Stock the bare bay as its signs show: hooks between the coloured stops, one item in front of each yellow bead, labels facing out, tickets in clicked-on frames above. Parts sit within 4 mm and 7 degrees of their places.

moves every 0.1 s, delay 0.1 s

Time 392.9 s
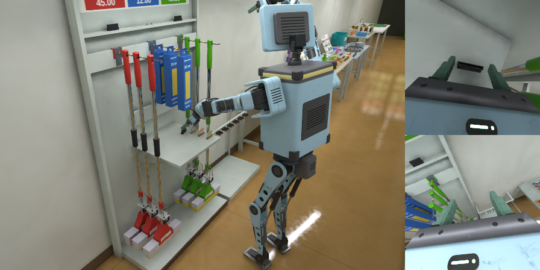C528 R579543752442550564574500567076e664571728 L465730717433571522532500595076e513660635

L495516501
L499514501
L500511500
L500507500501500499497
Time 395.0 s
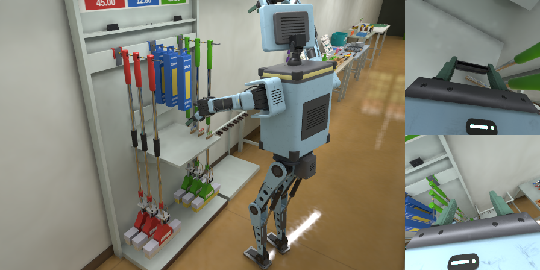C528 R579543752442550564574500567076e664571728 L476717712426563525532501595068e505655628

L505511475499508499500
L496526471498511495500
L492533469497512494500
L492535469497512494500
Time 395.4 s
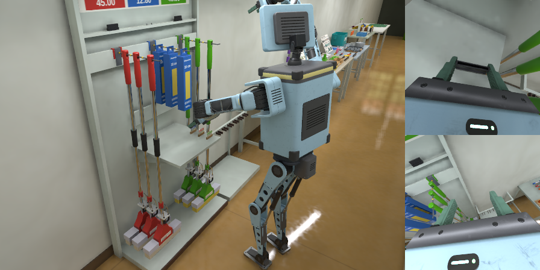C528 R579543752442550564574500567076e664571728 L479721701430563532543501590068e499655616

L493530475498510494500
L494526481498508495500
L497519490
L499514496
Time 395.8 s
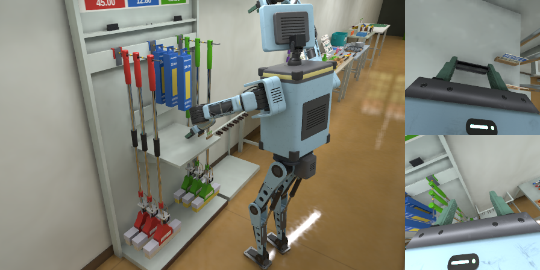C528 R579543752442550564574500567076e664571728 L476734690441570540556500583068e496657603

L500509500
L500504500e500499503
hold
L500500500
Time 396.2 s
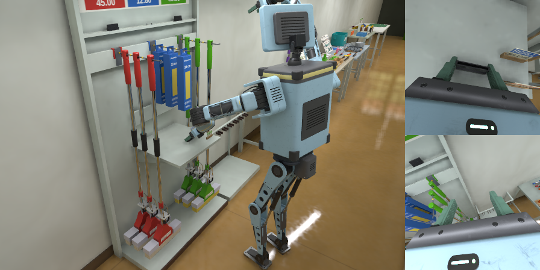C528 R579543752442550564574500567076e664571728 L476738689442571540557500582068e496658603

hold
hold
L500500500500501500512
hold
L500500500500500500500
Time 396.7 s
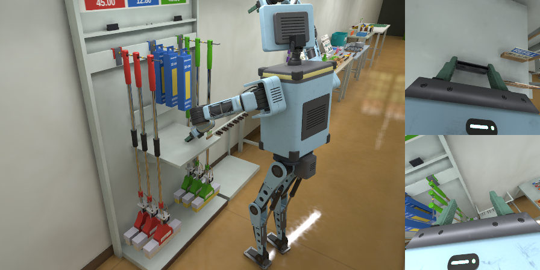C528 R579543752442550564574500567076e664571728 L476738689442571540557500582068e496658603

hold
hold
hold
L500498500
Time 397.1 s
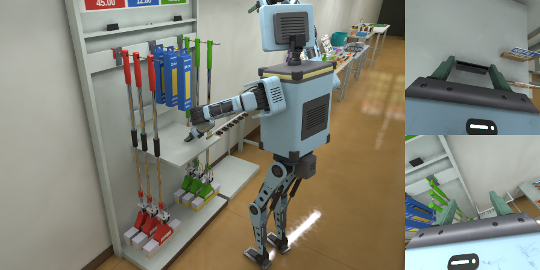C528 R579543752442550564574500567076e664571728 L476738689442571540557500582080e496658603

L500494500
L499487500
L499480500501500500500
L497482501504499502496
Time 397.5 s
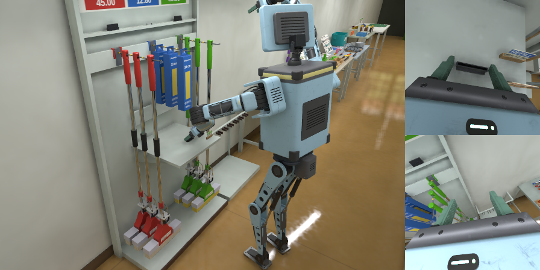C528 R579543752442550564574500567076e664571728 L476736689442571540557500582080e495657603

L494490502508498504500
L492498502510498506500
L493502501511498508500
L499501499509499510500
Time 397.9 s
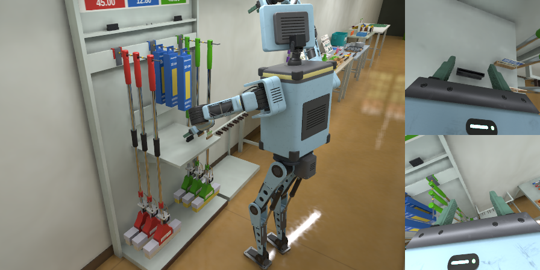C528 R579543752442550564574500567076e664571728 L474730690437563546556495583076e495657600

L508494497505500511500
L513489495502501511500
L511490495500501509500
L507494497499501505500
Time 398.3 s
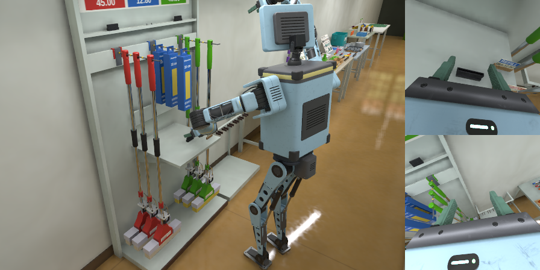C528 R579543752442550564574500567076e664571728 L476728688429548551556496583076e496661598

hold
L500500500499500501500
hold
L500500500500500500500
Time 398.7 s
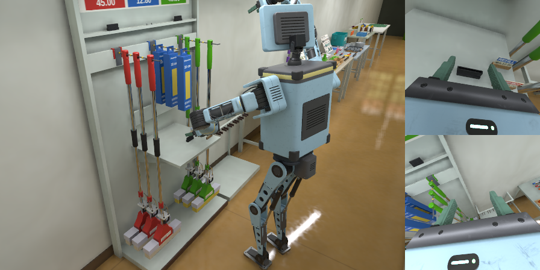C528 R579543752442550564574500567076e664571728 L478727688427545551557500582076e497661598

hold
hold
L498505501
L496510503
L495514504
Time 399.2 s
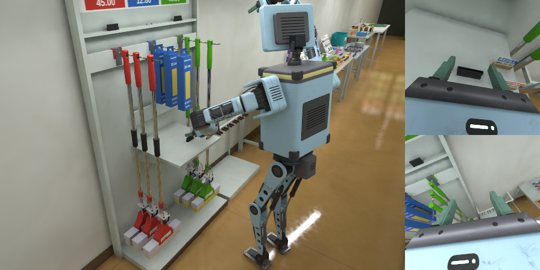C528 R579543752442550564574500567076e664571728 L477728688427545551557500582076e497662599

L495517504
L497517503
L499515501
L501511500
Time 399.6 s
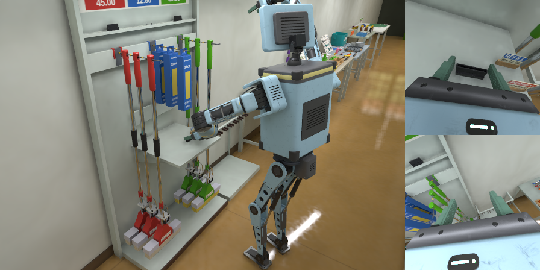C528 R579543752442550564574500567076e664571728 L475735689427545551557500582076e499665601

L501507500500501500460
L500504499500501500460
L500503499500500500460
L500502499500499499490
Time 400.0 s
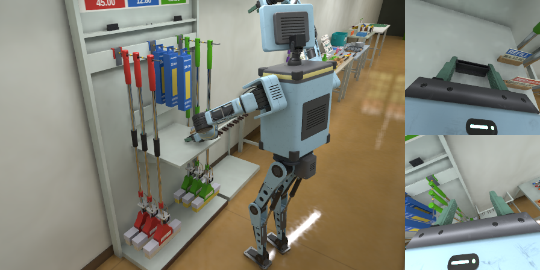C528 R579543752442550564574500567076e664571728 L476738689427545552558500582067e500667602

L500502500500500499490
L500502500500500500490
hold
hold
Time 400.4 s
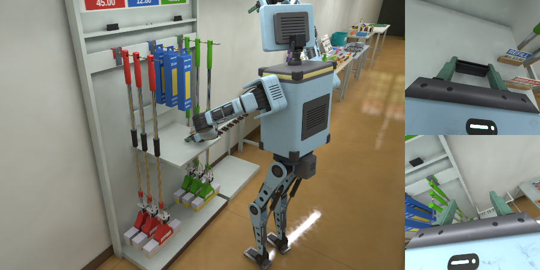C528 R579543752442550564574500567076e664571728 L476738689427545551557500582067e500667602

hold
R499508497500500500494 L500497500
R498518494 L500492500e495492499
R498531490499499499500 L500482501
R497542485499498499500 L503475502500501500500
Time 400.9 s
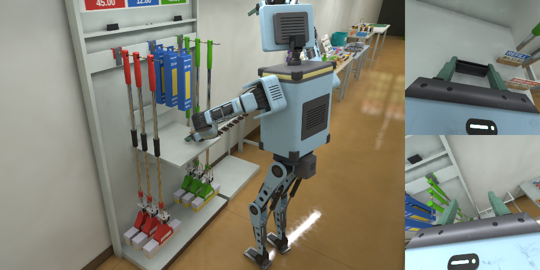C528 R579548750442550564574500568070e665573730 L476735689427545551557500582067e499666602

R496548483 L513473507501502499500
R496551482499498499500e510517512 L522472513503504498500
R496552483 L532472519503506498500
R496551483498498499500 L537472522503507498500
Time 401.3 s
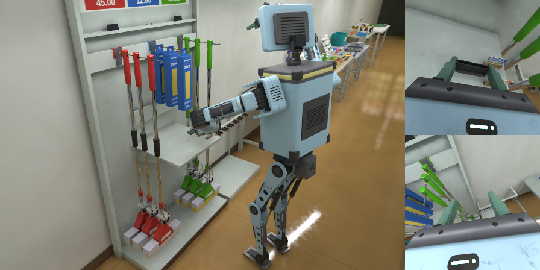C528 R577569742440551562572500570070e669581736 L482723693430545556561497579067e497661601

R494554487498498499500 L541473520503508498500
R493553490499498499500 L541468515503510498500
R492553493500498500500 L540465509501512499500e494485502
R491553495500497500500 L540464504500514500500e493482501
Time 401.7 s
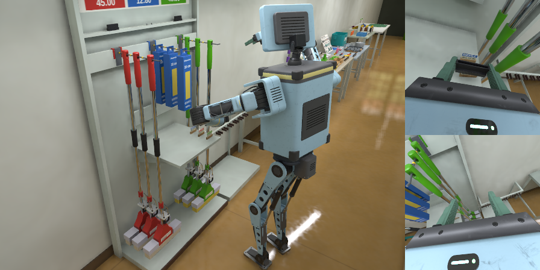C528 R575592737439552559570500571070e671589741 L500710701440545566571492570067e496658604

R491554497499497500500 L541463503500515500500e493482500
R491554498499497500500 L540462502500515500500e494482500
R491554498500497500500 L535461502500513500500e495481502
R491554498500497500500 L529458502500510500500
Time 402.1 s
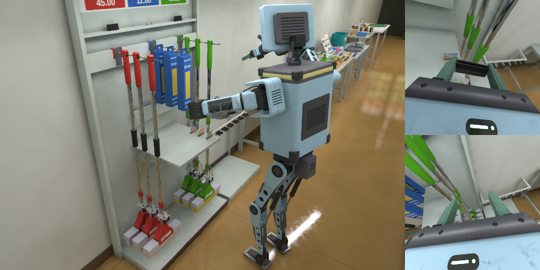C528 R571616735436552556567501575070e670600745 L518694702456545578584492553067e493650604

R491554498500497500500e496525506 L517454501500506500500
R491554498500497500500e495526505 L507450501499503500500
R491554498500497501500e493528505 L501447501
R491555498e492531505 L499448500
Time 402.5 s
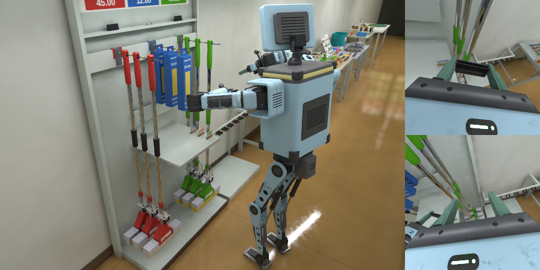C528 R567640734434552554563501577070e668611748 L524673703462546581588492546067e491639605

R492554498500497500500 L498447500499500500500
R491551497 L498444500
R492556497500497500500 L498447500499500500500
R491554498500497501500 L498447500
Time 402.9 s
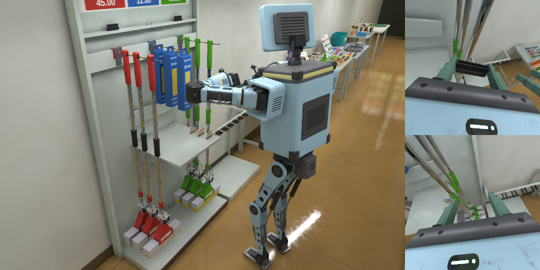C528 R563663733431552551560501580070e664625750 L524649703462546580588493546067e490626605

R491553498500497501500 L498446501499500500500
R490552496 L498446501
R485548492501499501500 L498446500e507468500
R478542486502500502500 L498446500499499500500
